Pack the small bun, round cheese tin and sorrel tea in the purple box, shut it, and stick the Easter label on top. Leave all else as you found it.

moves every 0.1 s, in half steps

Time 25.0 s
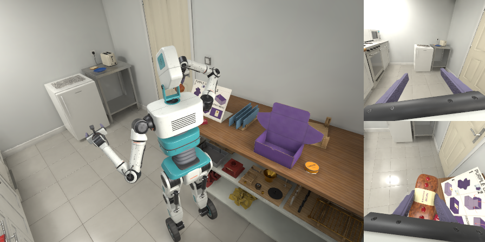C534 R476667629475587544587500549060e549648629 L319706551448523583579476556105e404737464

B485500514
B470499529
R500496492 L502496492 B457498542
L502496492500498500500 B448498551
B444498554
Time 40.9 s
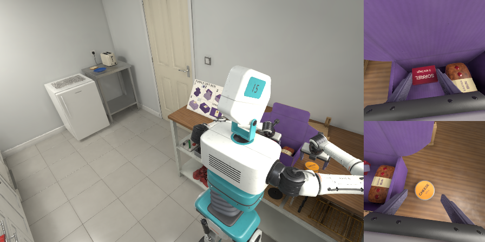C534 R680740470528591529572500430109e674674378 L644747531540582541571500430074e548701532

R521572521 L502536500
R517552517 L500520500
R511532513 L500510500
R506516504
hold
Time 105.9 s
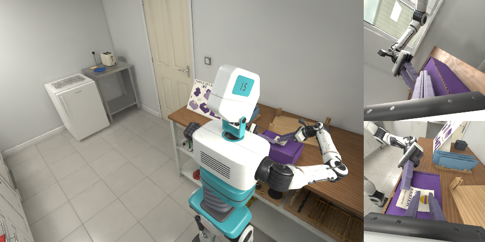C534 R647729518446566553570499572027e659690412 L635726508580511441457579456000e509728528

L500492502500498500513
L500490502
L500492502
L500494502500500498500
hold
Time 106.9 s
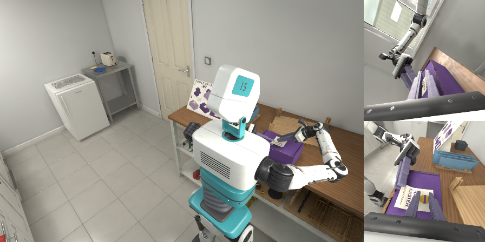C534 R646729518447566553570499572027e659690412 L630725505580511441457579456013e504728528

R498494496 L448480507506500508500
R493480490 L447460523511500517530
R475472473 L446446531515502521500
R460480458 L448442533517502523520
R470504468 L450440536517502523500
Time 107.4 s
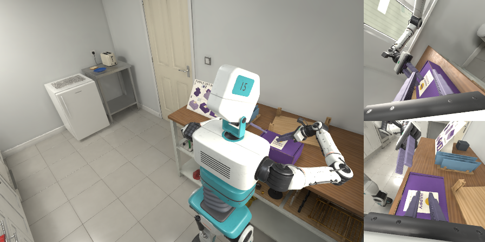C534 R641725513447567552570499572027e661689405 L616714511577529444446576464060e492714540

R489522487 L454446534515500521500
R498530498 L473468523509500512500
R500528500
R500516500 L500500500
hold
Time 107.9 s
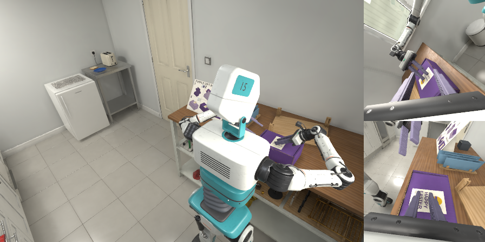C534 R640729512447566553570499572027e661692403 L609706516574541446438573470060e490705545

hold
R502488496
R507462488496500500511
R519440473
R530438451500500500522
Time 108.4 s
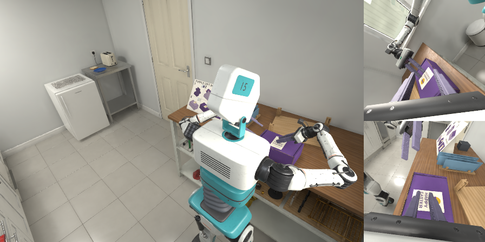C534 R642723509447567552570500572027e662688401 L609706516574541446438573470060e490705545

R539440442
R539444438500500502532
R539444440e506470454 L500500500
R535448444
R522468465
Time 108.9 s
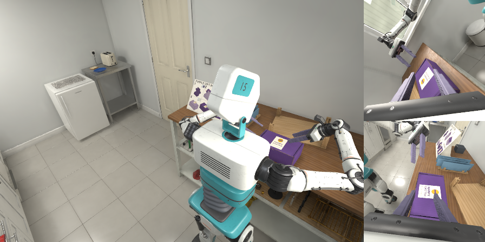C534 R652707492447567552570500571060e664681388 L610706516574541446438573470060e490705545

hold
R500500500
hold
hold
hold
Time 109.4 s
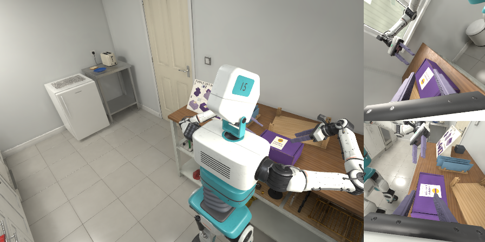C534 R653706491447567552570500572060e664681387 L610706516574541446438573470060e490705545

hold
hold
hold
hold
hold
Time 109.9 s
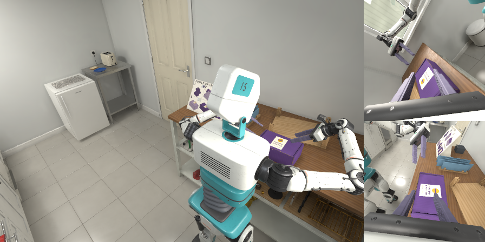C534 R653706491447567552570500572060e664681388 L610706516574541446438573470060e490705545

done
